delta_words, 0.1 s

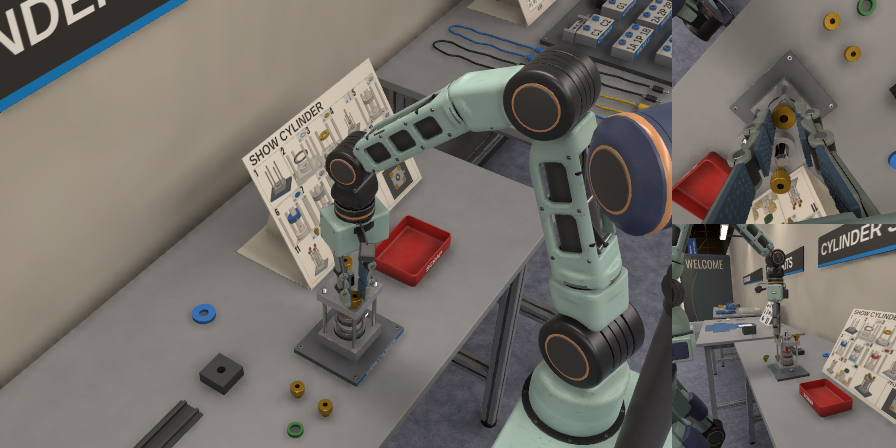R 23 1103 1040, 1 100 0, -89 0 -46, 23. Camera 1289, -1 67 74, 100 1 0

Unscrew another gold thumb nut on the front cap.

R up 1 cw 1 open 10
